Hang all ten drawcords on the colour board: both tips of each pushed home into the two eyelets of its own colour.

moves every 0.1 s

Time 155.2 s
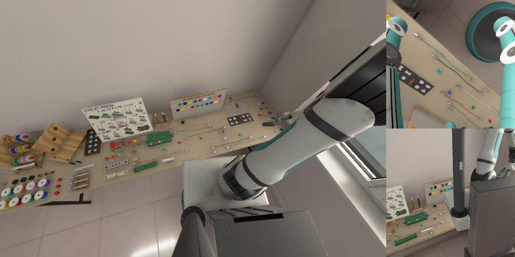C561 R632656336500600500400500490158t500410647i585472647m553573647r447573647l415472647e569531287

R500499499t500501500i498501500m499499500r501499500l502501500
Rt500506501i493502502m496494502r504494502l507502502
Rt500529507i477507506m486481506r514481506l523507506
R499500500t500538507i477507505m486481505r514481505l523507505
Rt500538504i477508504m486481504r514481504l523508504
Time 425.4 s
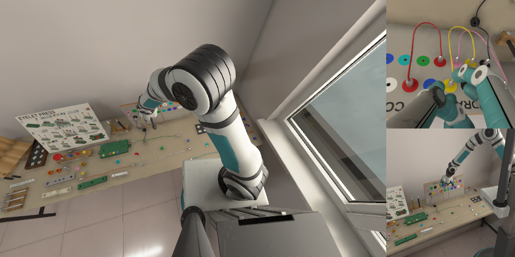C561 R429667367473588540418457538038t500528600i515495647m516521647r485521646l485495646e501541297

B503486500
hold
hold
hold
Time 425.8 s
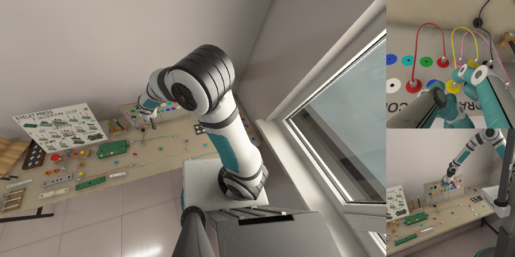C561 R429667367473588540417458537037t500528600i515495647m516521647r485521646l485495646e505541298

hold
hold
hold
hold
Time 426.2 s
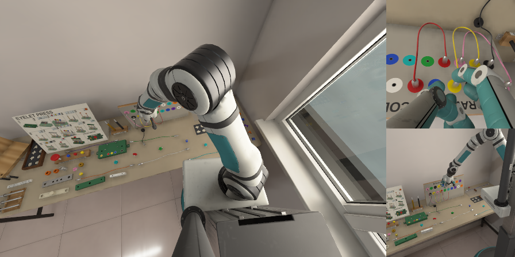C561 R429667367473588540418457538038t500528600i515495647m516521647r485521646l485495646e504540298

hold
R501497495499493499500
R500495491498487498500
R499495489498484498500
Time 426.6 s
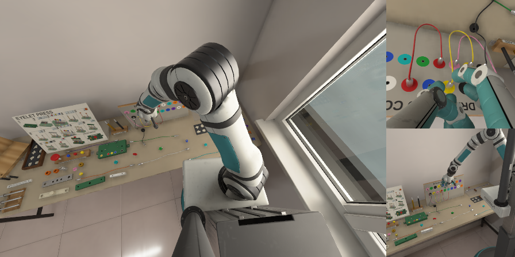C561 R429666365470589534413460528037t500528600i515495647m516521647r485521646l485495646e506540298

R499496488498483498500
R499495488499483498500
R498494488499481498500
R497494486498478497500
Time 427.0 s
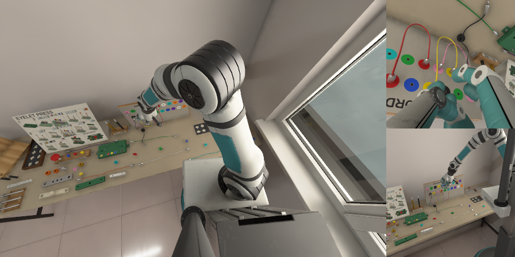C561 R428664359465591524407463503038t500528600i515495647m516521647r485521646l485495646e508538297

R497494485498476496500
R496495485499473495500
R494497485499471494500
R494500485499470494500
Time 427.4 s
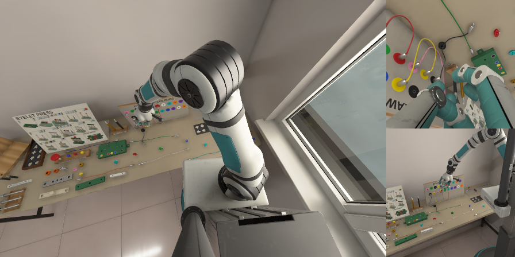C561 R425663353466594507411471466038t500528600i515495647m516521647r485521646l485495646e508539298

R494502486500469494500
R494505488501470494500
R494508490502470494500
R493510492503470494500
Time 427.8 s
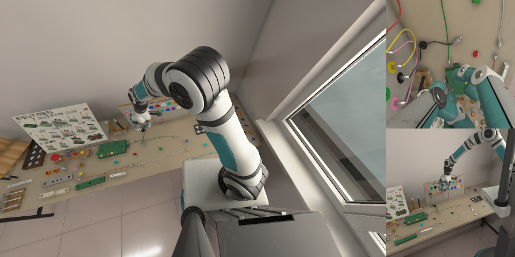C561 R422666348475597496433479429038t500528600i515495647m516521647r485521646l485495646e503543300

R493513493504470494500
R494517493505470494500
R494519495506471494500
R494521496506471495500
